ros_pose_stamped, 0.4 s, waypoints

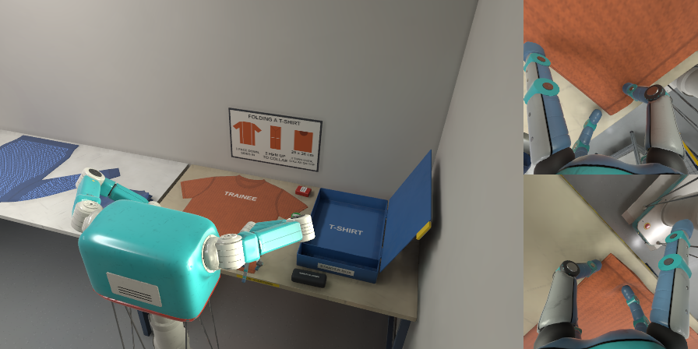R 371 -221 14, 1 1 -100, -1 100 1, 46, tips 0 -26 123, 93 0 111, 0 33 124, -93 0 111. L 364 241 14, 0 -1 -100, 0 -100 1, 46, tips 0 31 124, 96 0 109, 0 -28 123, -96 0 109. Base. Camera -861 -694 1456, 77 26 -58, 32 -95 -1
right_pose: {position: {x: 0.3707, y: -0.2208, z: 0.0142}, orientation: {x: -0.004, y: 1.000, z: 0.003, w: 0.004}}
right_gripper: {position: 0.0456}
right_thumb: {thumb_x: 0.0000, thumb_y: -0.0263, thumb_z: 0.1235}
right_index: {index_x: 0.0931, index_y: 0.0000, index_z: 0.1113}
right_middle: {middle_x: 0.0000, middle_y: 0.0327, middle_z: 0.1238}
right_ring: {ring_x: -0.0931, ring_y: 0.0000, ring_z: 0.1113}
left_pose: {position: {x: 0.3635, y: 0.2410, z: 0.0137}, orientation: {x: 1.000, y: -0.001, z: 0.001, w: 0.004}}
left_gripper: {position: 0.0460}
left_thumb: {thumb_x: 0.0000, thumb_y: 0.0310, thumb_z: 0.1237}
left_index: {index_x: 0.0963, index_y: 0.0000, index_z: 0.1086}
left_middle: {middle_x: 0.0000, middle_y: -0.0284, middle_z: 0.1235}
left_ring: {ring_x: -0.0962, ring_y: 0.0000, ring_z: 0.1086}
base: {forward: 0.0000, left: 0.0000, turn_left: 0.000}

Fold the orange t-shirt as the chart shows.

right_pose: {position: {x: 0.3705, y: -0.2226, z: 0.0120}, orientation: {x: -0.004, y: 1.000, z: -0.002, w: 0.003}}
right_gripper: {position: 0.0000}
right_thumb: {thumb_x: 0.0000, thumb_y: 0.0021, thumb_z: 0.1091}
right_index: {index_x: 0.0919, index_y: 0.0000, index_z: 0.1125}
right_middle: {middle_x: 0.0000, middle_y: -0.0076, middle_z: 0.1029}
right_ring: {ring_x: -0.0919, ring_y: 0.0000, ring_z: 0.1124}
left_pose: {position: {x: 0.3632, y: 0.2431, z: 0.0113}, orientation: {x: 1.000, y: -0.001, z: 0.000, w: -0.001}}
left_gripper: {position: 0.0065}
left_thumb: {thumb_x: 0.0000, thumb_y: 0.0094, thumb_z: 0.1156}
left_index: {index_x: 0.0937, index_y: 0.0000, index_z: 0.1111}
left_middle: {middle_x: 0.0000, middle_y: -0.0010, middle_z: 0.1107}
left_ring: {ring_x: -0.0936, ring_y: 0.0000, ring_z: 0.1111}
base: {forward: 0.0001, left: 0.0000, turn_left: 0.000}
